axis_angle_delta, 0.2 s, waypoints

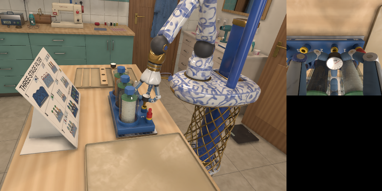R 439 199 107, 14 0 -99, 51 86 7, 34, tips 0 -24 132, 23 13 132, -22 12 131. Base. Camera 694 920 552, -28 -83 -49, -96 27 9

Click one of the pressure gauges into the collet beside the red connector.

position: -0.1 0.0 -0.3; rotation: -0.02 0.00 -1.00 0.7; gripper: 1.9; thumb: 0.0 1.2 -0.7; index: -1.5 -0.9 -0.9; middle: 1.4 -0.9 -0.9
base: 0.0 0.0 0.0
